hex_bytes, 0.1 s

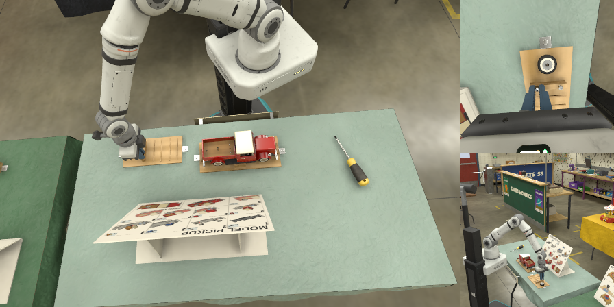R -370 851 375, -1 100 -1, -7 1 100, 8. Base. Camera 892, -5 92 40, 100 6 0

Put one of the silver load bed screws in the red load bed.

8017FF75F800800800EF6800800800
